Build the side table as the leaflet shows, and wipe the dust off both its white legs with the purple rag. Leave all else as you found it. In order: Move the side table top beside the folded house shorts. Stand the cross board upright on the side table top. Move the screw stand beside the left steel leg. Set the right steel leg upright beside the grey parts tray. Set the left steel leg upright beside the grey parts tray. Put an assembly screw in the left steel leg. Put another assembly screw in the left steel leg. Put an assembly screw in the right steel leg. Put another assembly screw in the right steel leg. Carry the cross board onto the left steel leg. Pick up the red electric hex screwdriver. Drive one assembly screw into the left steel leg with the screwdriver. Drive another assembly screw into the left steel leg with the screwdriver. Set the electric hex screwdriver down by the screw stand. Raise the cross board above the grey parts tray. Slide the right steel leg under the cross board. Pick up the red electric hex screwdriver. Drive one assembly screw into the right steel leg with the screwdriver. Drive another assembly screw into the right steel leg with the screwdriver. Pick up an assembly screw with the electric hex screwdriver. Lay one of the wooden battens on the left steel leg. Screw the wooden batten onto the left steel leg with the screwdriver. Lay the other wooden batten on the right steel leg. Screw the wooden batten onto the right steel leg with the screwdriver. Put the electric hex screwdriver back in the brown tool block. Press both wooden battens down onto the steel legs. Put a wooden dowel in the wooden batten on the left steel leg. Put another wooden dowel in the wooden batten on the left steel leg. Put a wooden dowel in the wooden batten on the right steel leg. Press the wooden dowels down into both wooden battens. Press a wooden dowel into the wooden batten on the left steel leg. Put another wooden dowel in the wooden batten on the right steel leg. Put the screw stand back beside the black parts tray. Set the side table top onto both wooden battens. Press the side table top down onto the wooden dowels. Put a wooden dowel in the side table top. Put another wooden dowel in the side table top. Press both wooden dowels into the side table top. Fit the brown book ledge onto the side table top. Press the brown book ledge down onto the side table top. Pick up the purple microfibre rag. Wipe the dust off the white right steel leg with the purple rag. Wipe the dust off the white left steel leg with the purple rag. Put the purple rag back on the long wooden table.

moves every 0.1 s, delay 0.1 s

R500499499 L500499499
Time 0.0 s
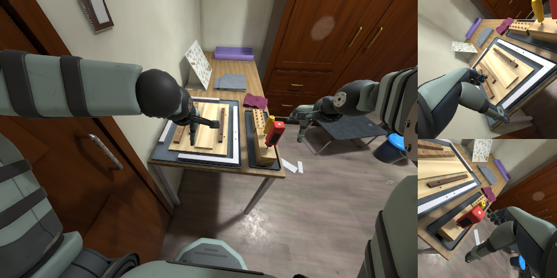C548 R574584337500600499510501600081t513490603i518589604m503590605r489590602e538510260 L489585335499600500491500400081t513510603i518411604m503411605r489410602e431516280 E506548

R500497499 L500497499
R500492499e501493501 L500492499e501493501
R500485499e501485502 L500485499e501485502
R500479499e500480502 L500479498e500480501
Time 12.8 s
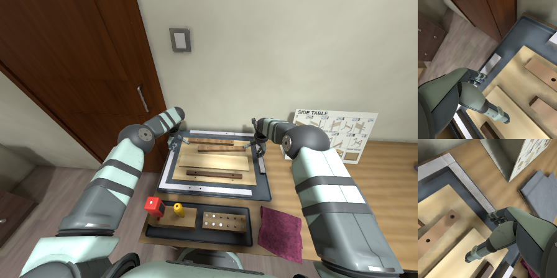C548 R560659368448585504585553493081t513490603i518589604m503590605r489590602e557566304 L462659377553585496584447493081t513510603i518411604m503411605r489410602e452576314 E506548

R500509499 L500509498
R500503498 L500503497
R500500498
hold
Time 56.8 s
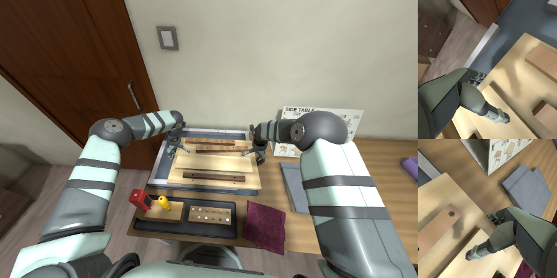C548 R556656355451587505587549491081t513492604i518587605m503587605r489588602e556552299 L463657363549587496587451494081t513510603i518409603m503409605r489410602e437567312 E506548

Ri500486502
Ri500487502
Ri500488502
Ri500488502 Lr500513502
R481496500i500489502
Ri500489502
R484496500i500490502 L521494497
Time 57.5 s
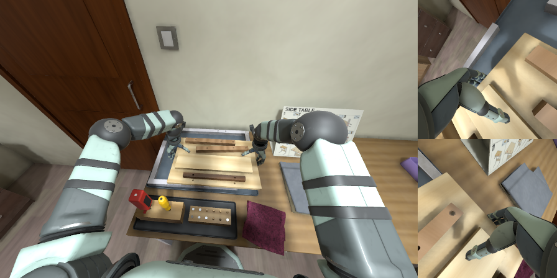C548 R556656355451587505587549491081t513492604i518588605m503588605r489588602e556552299 L463657363549587496587451494081t513510603i518409604m503409605r489410602e437567312 E506548

R487496499i500490502 L523494496
R491497497i500491502m501469498r501496501 L527495495
R496498494i500491502 L531496493
R499499493i500492501 L535497490
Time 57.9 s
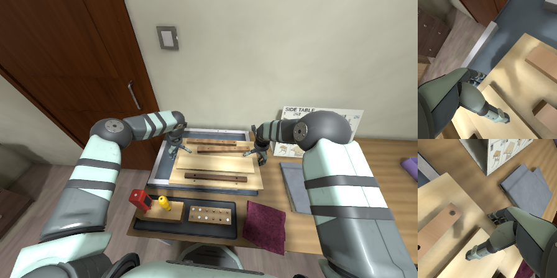C548 R560656354451587505587549491081t513492604i518588605m504588605r490588602e559551299 L467657361549587496587451494081t513510603i518410604m503410605r489411602e438568312 E506548

R501499492i499492501r500495501 L536497489r500511503
R501500492i499492501m500468498 L537498489
R501500492i499493501 L537498489
R501499492i499493501 L536498489r501511502
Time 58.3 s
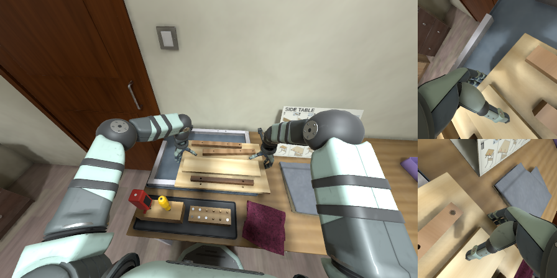C548 R568658350451587505587549491081t513492604i518588604m504589605r490588602e563550298 L475659358549587496587451494081t513510603i518410604m503410605r489410602e441568313 E506548

R501499492i499493501r500494501 L536498489
R501500492i499494501m500467497 L536498488m501533498
R502500493i500494501 L536497488
R502499493i500494501 L536497489
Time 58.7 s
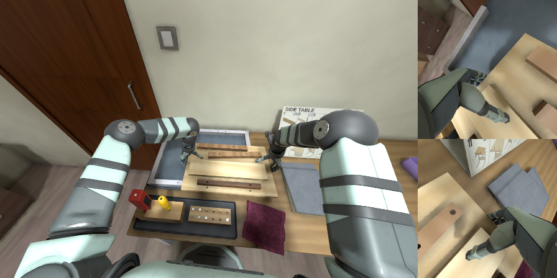C548 R575659346451587504586550491081t513492604i518589604m503589605r490588602e568550297 L482660354549587496587451493081t513510603i518410604m503410605r490411602e445569313 E506548

R501499493i500495501r500494502 L536498489
R500499493i500495501r500493502 L535498489r500510502
R498499494i500495501 L533497489
R494498497i500495501 L528496492
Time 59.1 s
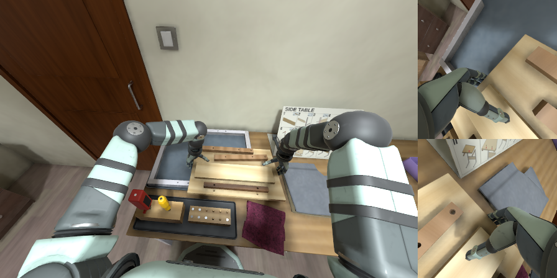C548 R583661343451587505586550491081t513492604i518589604m503589605r490588602e572550296 L490662351549587496587451493081t513510603i518410604m503410605r490411602e450571313 E506548

R489497499i500496501 L523496494
R485497501i500496500r500492501 L519495496i500515503
Ri500496500 Lr500509502
R482496502i500496500
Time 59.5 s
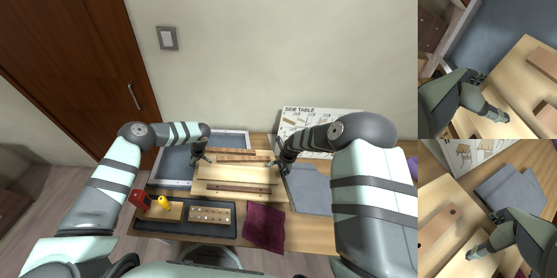C548 R585661342451587504586550492081t513492604i518589604m503589605r489588602e573550296 L492662350549587496587451493081t513510603i518410604m504410605r490411602e451571313 E506548

Ri500497500 Lm501532498
Ri500497500r500492502
Ri500497500 Lm500532498
Ri500497500 Lm500532499r500508502
Ri500497500r500491502
Ri500498500
Ri500498500
Ri500498500 Li499515503m500532499
Ri500498500r500490502 Lr499508502
Ri500498500
Ri500498500
R481496502i500499500 L515494497 B500499500
R480496502i501499500 L514494497 B500498500
R479496502i501499499 L513494497 B500497500
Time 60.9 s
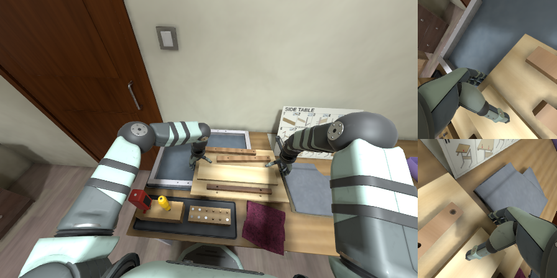C548 R585661342451587504586550492081t513492604i518589604m503589605r489588602e573550296 L492662350549587496587451493081t513510603i518410604m503410605r489410602e451571313 E506548

R478496502i501499499r501489502 L512493497r500507501 B501496500
R477496502i500499499 L511493497 B501495500
R477496502i500499499 L511494497 B500495500
R476496502i500499499m500466497 L510495497 B500494500
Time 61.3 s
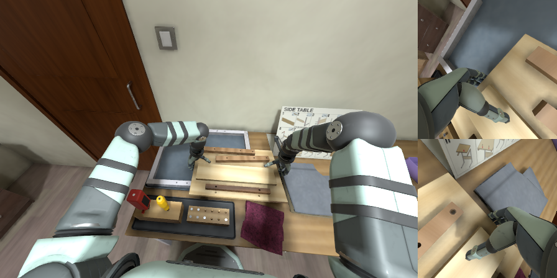C548 R583661342451587504586550492081t513492604i518590604m503589605r490588602e573550296 L490662350549587496587451493081t513510603i518410604m503410605r489410602e450571313 E506548

R475496502i500499499 L509494497i499515504m501532499 B501493500
R474496502i500499499r500488502 L508493497 B501492500
R474497502i500500499 L507494497 B501491500
R473496502i501500499 L507494497 B501491500
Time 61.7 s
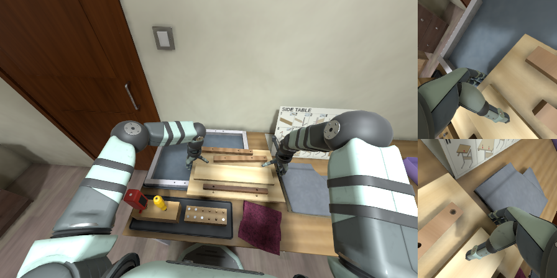C548 R579661342451587504586550492081t513492604i518590604m503589605r489588602e571549297 L487662350549587496587451493081t513510603i518410604m504410605r489410602e447570313 E506548

R472496502i501500499r501488502 L506494498r501507502 B501490500
R471496501i501500499m501466497 L505494498 B501489499
R470496501i501500499r501487502 L504494497 B501489500
R471496501i500500499 L504494497 B501488500
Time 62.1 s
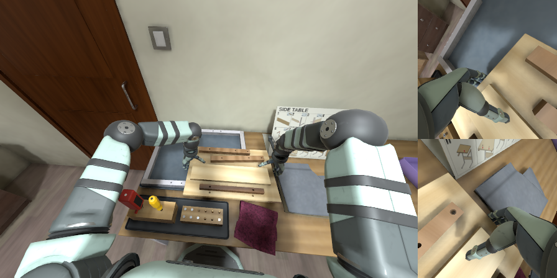C548 R575661342451587504587549492081t513492604i518590604m503589605r489588602e569549297 L482662350549587496587451493081t513510603i518410604m504409605r490410602e443570313 E506548

R469496502i500500499 L503494498r500507502 B501487500
R469497501i500500499 L503494498 B500486500
R471497500i500500499 L505493496 B500485500
R472496497i500500499 L506491494 B500484500
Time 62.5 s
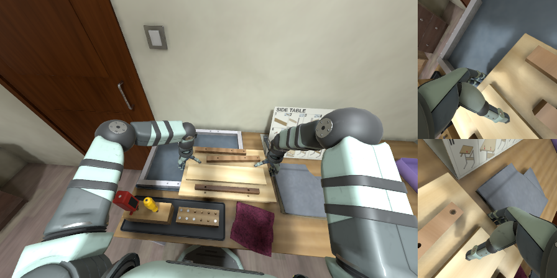C548 R571661340451587504587549492081t513492604i518590604m503589605r490588602e570548294 L478663348550587495586450494081t513510603i518410604m504409605r490410602e441568309 E506548

R473496496i500500499 L507491493 B500483500
R473496496i500500499r500486502 L507491492e492505499 B500483501
R471497497i500500499 L505492493m500533498 B499482504
R469497497i500501499 L503493493 B499482504
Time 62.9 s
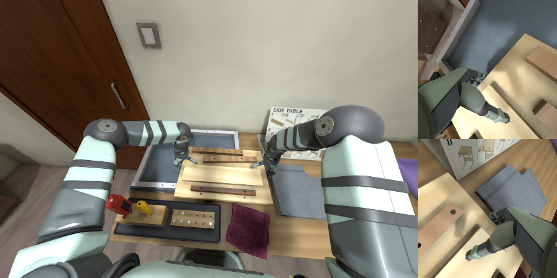C549 R567660337451587504587549492081t513492604i518590604m503589605r489588602e570546290 L474662345550587496586450493081t513510603i518410604m504409605r490410602e437567304 E506548

R468496496r501486502 L502492492 B500483501
R468495496 L501492492 B502485498
R466496498i501500499r501485502 L500495494500500495500r500507502 B504486497
R465498501i501500499 L499497497m500533498 B505486497
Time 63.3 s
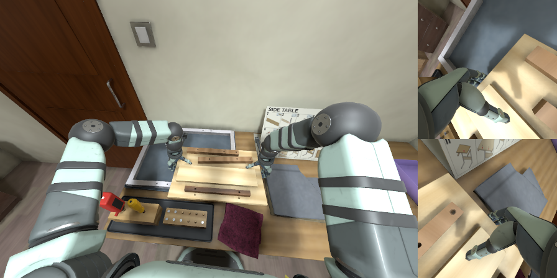C549 R559660336451587505587549492081t513492604i518590604m503589605r490588602e565545290 L466661344549587496587450493081t513510603i518409604m503409605r490410602e429566303 E506548

R466500502i500500499 L500496499 B504486498
R468500501i500501499 L502495499r500508502 B503485499
R468498500i500501499 L503494497 B503484499
R468497499i500501499 L502494496 B502483500
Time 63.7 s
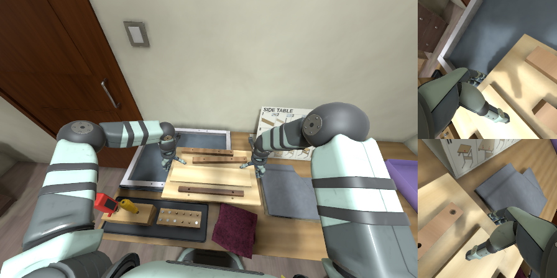C549 R553660336451587504587549492081t513492604i518590604m503589605r490588602e563545290 L460662344550587496586450494081t513510603i517409604m503409605r489410602e426565301 E506548

R467497499r500484502 L501495496 B501482500
R466498499i500501499 L500495497 B501482501
R466498499 L501495497i500516503 B501482501
R466497500i500501499 L501495497 B501483500
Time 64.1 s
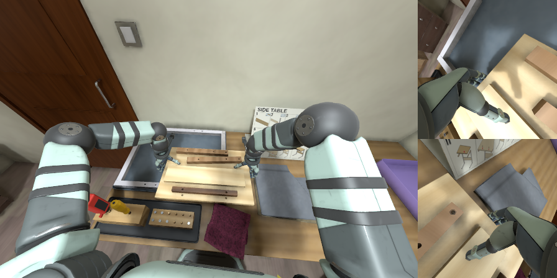C549 R545660336451587504587549492081t513492604i518590604m503589605r489588602e558546291 L452662343550587496586450494081t513510603i517409604m503409605r489410602e421565298 E506548

R467497500 L501495497i500516504 B501484499
R467498500r501483502 L502494498 B502484499
R468499499 L502495498i500516504 B502484499
R469499500 L503495499 B502484500
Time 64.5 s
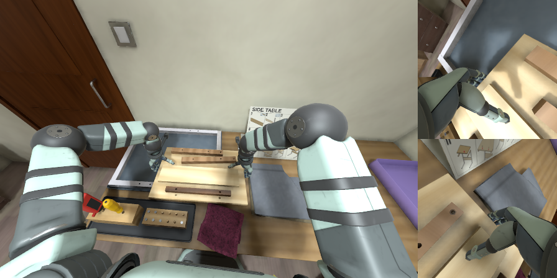C549 R539660337452587504587549492081t513492604i518590604m503589605r489588602e555546291 L446661344550587496586450494081t513510603i518409603m503409605r489410602e417565297 E506548

R469498500i500501499 L503495499 B501485499
R468498501i500501499 L502495500 B501486499
R465499503i500501499 L499498503i500516504 B501487499
R461499506i500501499r500482502 L496501507 B501487499
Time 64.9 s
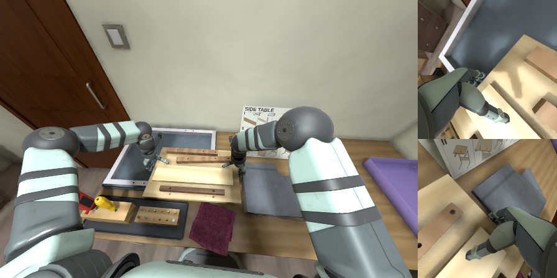C548 R528660342451587505587549493081t513492604i518590604m503589605r490588602e544550298 L435660348549587496587451494081t513510603i518409603m503409605r489410602e409566301 E506548

R460500507 L495502509m501533498r501508501 B501486500
R465499505 L500499506 B502486501
R470497501i501501499 L505494502e499503500 B502487501
R472496498i501501499 L507492500e497505499 B501487500
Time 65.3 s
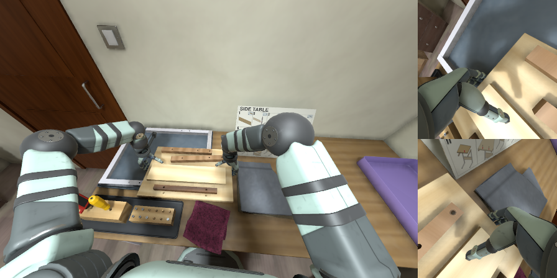C548 R522661343452588504587548492081t513492604i518590604m503589605r489588602e541552297 L428662349550587495586450495081t513510603i518409603m504409605r490410602e409567299 E506548

R471496498i501501499 L507493500e499503500 B500488500
R471496498i500501499 L507494501r500508502 B501489500
R471496499i500501499r501481502 L507495502 B501490500
R473496500i500501499 L508495502 B501490500
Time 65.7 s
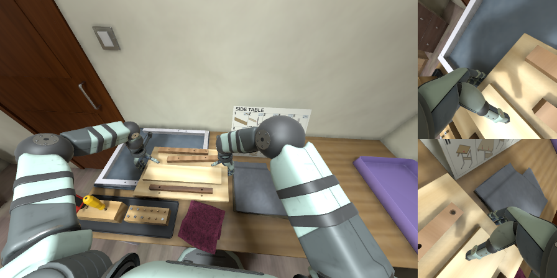C548 R516661343452587504587548492081t513492604i518590604m503589605r489588602e537554298 L423662350550587496587450495081t513510603i518409603m504409605r490410602e406568299 E506548

R474496499i500501499 L509494501 B501491500
R475496498i500501499 L510493501 B501492500
R476496498i500501499 L511494501r500509503 B500493500
R477496498i500501499 L512494501 B500494500
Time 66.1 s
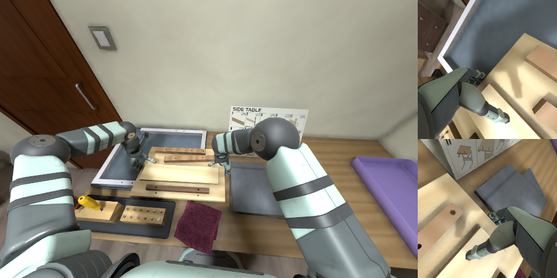C548 R512661343452587504587548492081t513492604i518590604m503589605r490588602e535555297 L419662349550587495586450495081t513510603i518409603m504409605r490410602e404568297 E506548

R477496498i500501499r500480502 L512494501 B501495500
R478496498i500501499 L513494501 B501496500
R479496499i500501499 L514494501i499516504 B500496500
R480496499i501501499 L515494501 B500497500
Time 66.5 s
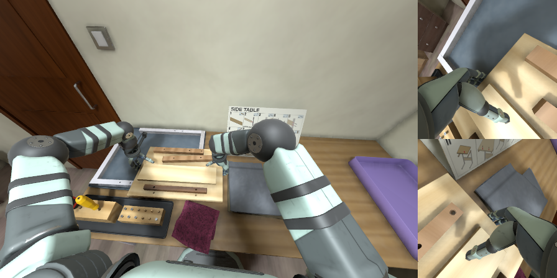C548 R510661343452587504587548492081t513492604i518590604m503589605r489588602e534555297 L417663349550587495586450495081t513510603i518409603m504409605r490409602e404568297 E506548

R481496498i501501499 L516493501 B500498500
Ri501501499
R482496498i500501499
R488497499500501504500i500500499r501488501 Li500499500m500513499r500499499
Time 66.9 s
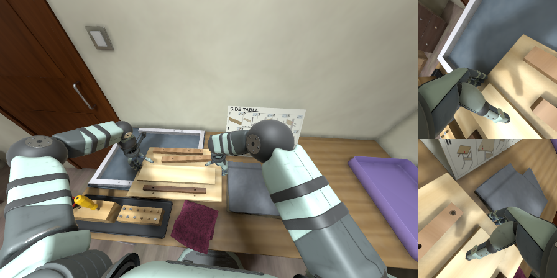C548 R508661344450587504586550493081t513492604i518589604m503583605r489582603e533556297 L419661351551586496585448493077t513510603i517419606m504422606r490415604e403567297 E506548

R492499500i499499500m501484497r501501500 Li500489498m500502501r500493498
Rm500487498r500503500 Li500489497m500500501r500493498
Ri500501500m500490499r500506500 Li500493498m500499502
Rm500493500r500510499 Lm500499501
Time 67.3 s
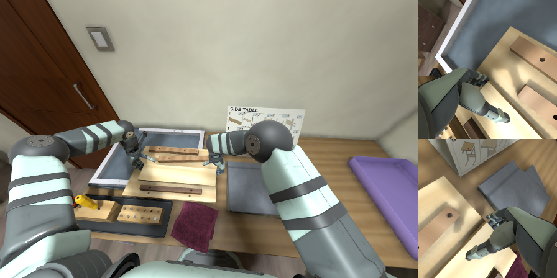C548 R506661344449586504585551492074t513492604i517584606m504573605r490575604e532556298 L420661351552585495585448494080t513510603i517414605m504421606r490411603e404568298 E506548

Rm500495500r500511498 Lm500499501r500499500
R497498499m500497500 L503500499501500499500m500499500
Rm500499500 Lm500499501
Rm500501500 L502499499m500499501
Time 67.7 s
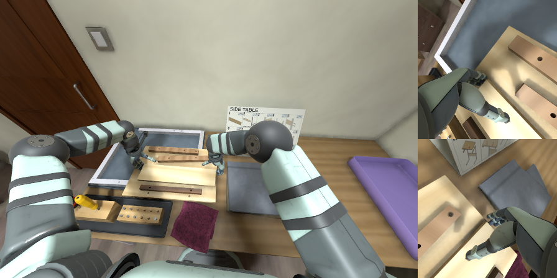C548 R505661344448585504585552493076t513492604i518587605m504576606r490586602e532556298 L420661351552585496585448493081t513510603i517411604m503415606r490410602e404568298 E506548

R501499499500500500500m500502500 L501499499500500500500m500498500
Rm500503500
Rm500504500 Lm500497500
Rm500506500 Lm500496500
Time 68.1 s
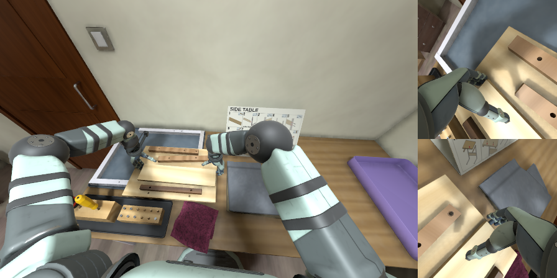C548 R505661344448585504585552493078t513492604i518587605m504579606r490587602e532556298 L420661351552585496585448493081t513510603i517411604m503415606r490410602e404568299 E506548

Rm500506499
Rm500505499 Lm500495499
Lm500494499
hold
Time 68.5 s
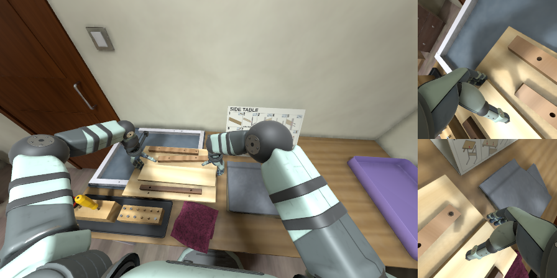C548 R505661344448585504585552493081t513492604i518587605m504586605r490587602e532556298 L421661351552585496585448493081t513510603i517411604m503414606r490410602e404568299 E506548

Lm500494498
Lm500493498
hold
Lm500493499
hold
hold
hold
Lm500493499
hold
hold
hold
hold
Lm499493499
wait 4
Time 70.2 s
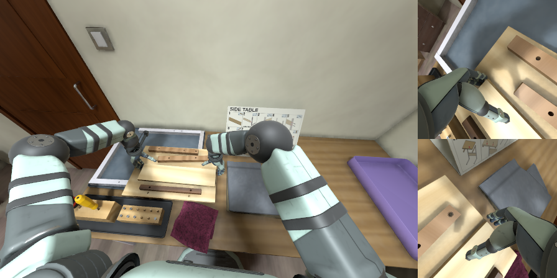C548 R505660344448585504585552493081t513492604i518587605m504587605r490587602e532556298 L421661351552585496585448493081t513510603i517411604m503410605r490410602e404568299 E506548

R508496498500500501500t500499500m500501500r500502500 L492498498500500499500
R515494498500500502500t500497499i500502499m500503500r500504500e519495504 L485495499500500498500m500493499
R518493497501500506500 L482493499500500494500
R518495497501499510500 L483494499500500490500m501500500
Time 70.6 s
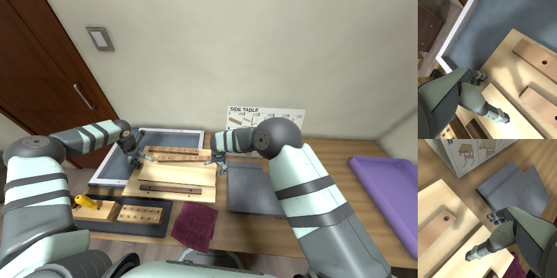C548 R510659344444583505583556493081t513490603i518586605m504589605r490590602e540554299 L416659351556583495583444493081t513510603i517411604m503404604r490410602e401567296 E506548

R514500497501499509500i500503499 L487499499500500491500m500505501
R509506497501500506500 L493505499499500495500m500506501
L497505499
L500503498500500499500m500501500
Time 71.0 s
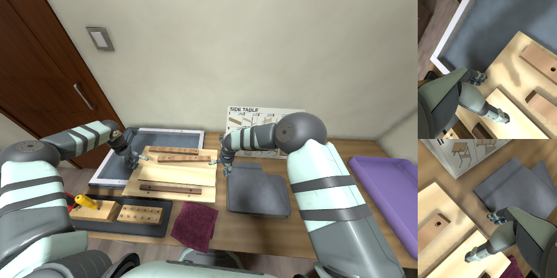C548 R513660343437577505577564494081t513489603i518587605m504590605r490591602e548553301 L412660352563578495577437494081t513510603i517411604m503411605r490410602e399569295 E506548

hold
R500500499 L502501498
hold
Lm500497500
hold
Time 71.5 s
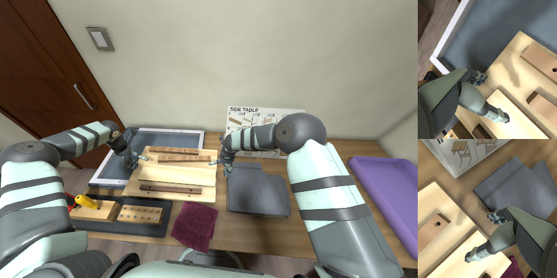C548 R513660343437577505577564494081t513489603i518588605m504590605r490591602e548553301 L411660351563578495577437494081t513510603i518411604m503412605r490410602e399569295 E506548

Li501500500
Lm500496500
hold
Lm500495500
hold
R501500500 Li499500500
Lm500495500
R501500500 Lm500494500
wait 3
Lm500493499
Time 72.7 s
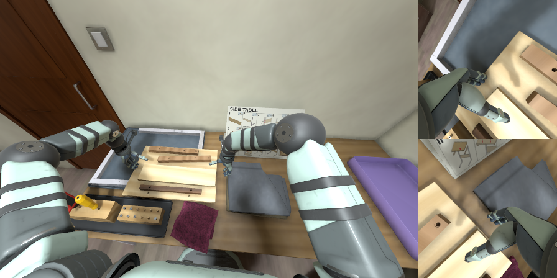C548 R513660344437577505577564494081t513489603i518588605m504590605r490591602e548554301 L412660352563578495577437494081t513510603i517411604m503411605r490410602e399569295 E506548

hold
hold
hold
Lm500492498
hold
hold
hold
Lm501492499
hold
hold
hold
hold
hold
Lm501491498
hold
hold
hold
hold
hold
Lm500491499
hold
hold
hold
hold
hold
Lm501490498
hold
hold
hold
hold
hold
Lm501490497
hold
hold
hold
hold
hold
hold
hold
hold
Lm501490499
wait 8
Lm500490497
hold
hold
hold
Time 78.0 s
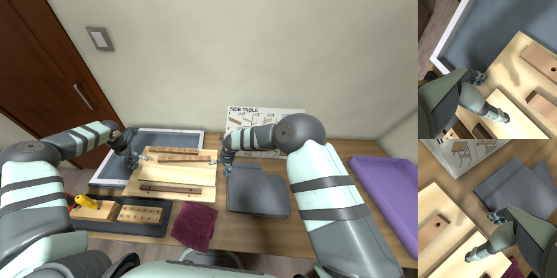C548 R513660344437577505577564494081t513489603i518588605m504590605r490591602e548554301 L412660352563577495577437494081t513510603i517411604m503410605r490410602e399569295 E506548

Lm501490498
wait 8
Lm501490499
hold
hold
hold
hold
hold
hold
Lm501489497
hold
hold
hold
hold
hold
hold
R499499500 L500501499
R497499500 L498500499
R492499500 L493499499500500499500
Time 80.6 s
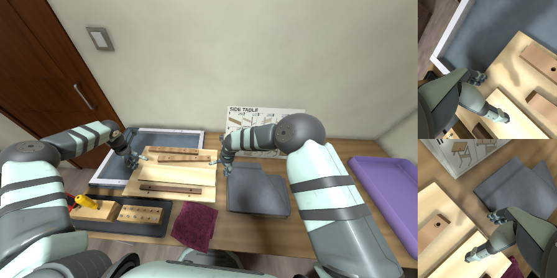C548 R513660344437577505577564494081t513489603i518588605m504590605r490591602e547554301 L412660352563577495577437494081t513510603i517411604m503410605r490410602e399569295 E506548

R488499500499500501500 L489500499m500491498
R487502500 L489505499500500499500
R489506500 L490510499500500499500m500493498
R492510499 L496513500500500499500m500504501
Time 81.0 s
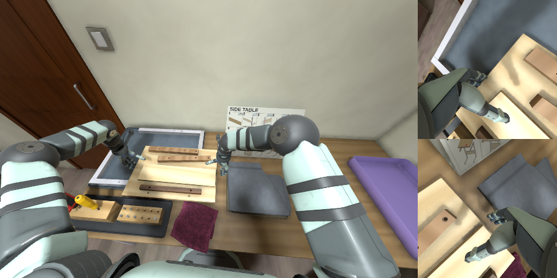C548 R508660344436577505576564493081t513489603i518588605m504590605r490591602e545555301 L408660352564577495577436494081t513510603i517411604m504403604r490410602e399570295 E506548

R495511499 L501514499m500508502
R498510499 L504512498m499508502
R499509499 L504509498
R499506499 L503506498
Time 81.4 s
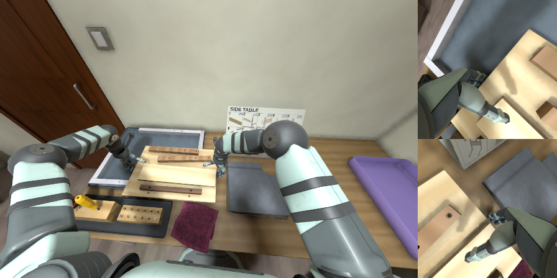C548 R506665344436577505576564493081t513489603i518588605m504590605r490591602e543560302 L407667351565576495576435494081t513510603i517411604m503409605r490410602e400574296 E506548

R500503499 Lm500501500
L501500499
hold
hold
